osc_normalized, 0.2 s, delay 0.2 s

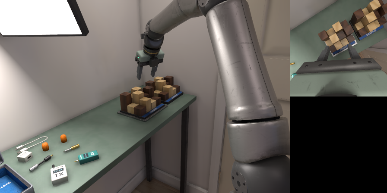R 580 -350 194, 39 -18 -90, -41 -91 0, 60. Base. Camera 19 384 462, 57 -73 -37, -80 -60 -5

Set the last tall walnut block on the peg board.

[0.000, 0.000, 0.000, 0.000, 0.000, 0.000, -0.10, 0.000, 0.000, 0.000]
